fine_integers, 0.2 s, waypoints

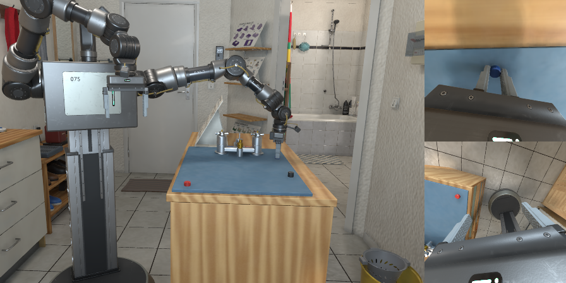R 453 61 1144, 0 0 -100, 0 -100 0, 110. L 269 827 890, 0 -1 -100, 74 -67 1, 24. Base. Camera 1547 -173 1292, -87 44 -21, 44 90 3
45251,6108,114394,31409,6,-7,11000,26890,82701,88969,28608,12782,-69,2378,0,0,0

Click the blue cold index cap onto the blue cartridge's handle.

45256,6096,114394,31413,5,-6,11000,26886,82688,90075,28610,12784,-83,0,-4,-1,3
